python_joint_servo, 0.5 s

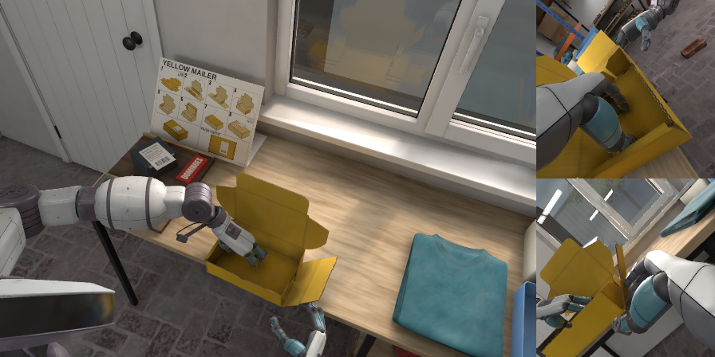R joints 7 29 -7 114 -5 7 107, 587 -192 784, 54 84 -7, 83 -52 19, 71, tips 21 12 153, 29 103 155, 5 104 155. L joints 89 40 -78 102 80 -49 -41, 690 9 785, 22 -3 -98, 3 100 -2, 57, tips 21 -19 154, 30 -97 155, 6 -97 154. Torso joints 421. Base. Camera 101 -323 1895, 61 27 -75, 43 -90 3
right.servo_j([0.116, 0.499, -0.128, 1.988, -0.088, 0.130, 1.864])
right.gripper.move(0.071)
right.move_thumb(0.021, 0.012, 0.153)
right.move_index(0.029, 0.103, 0.155)
right.move_middle(0.005, 0.104, 0.155)
left.servo_j([1.554, 0.703, -1.357, 1.778, 1.401, -0.860, -0.718])
left.gripper.move(0.057)
left.move_thumb(0.021, -0.019, 0.154)
left.move_index(0.030, -0.097, 0.155)
left.move_middle(0.006, -0.097, 0.154)
torso.move(0.421)
base.move(0.000, 0.000, 0.000)

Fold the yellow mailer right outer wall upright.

right.servo_j([0.213, 0.654, -0.206, 2.136, -0.222, -0.154, 1.700])
right.gripper.move(0.072)
right.move_index(0.031, 0.104, 0.155)
left.servo_j([1.547, 0.698, -1.365, 1.765, 1.395, -0.857, -0.729])
left.gripper.move(0.060)
left.move_thumb(0.021, -0.018, 0.153)
left.move_index(0.031, -0.100, 0.155)
